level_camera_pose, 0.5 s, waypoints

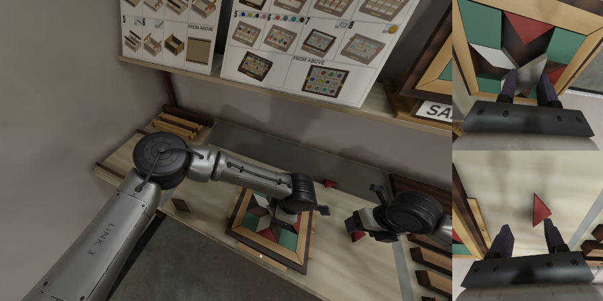R 434 535 112, 0 100 1, 98 0 -18, 56. L 180 530 155, 0 100 0, -38 0 -93, 37. Base. Head 5 51. Camera 618, 0 78 63, 100 0 0
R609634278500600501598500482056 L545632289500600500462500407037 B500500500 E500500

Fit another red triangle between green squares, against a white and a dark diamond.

R617636277500600500593500464056 L553635284500600500458500409028
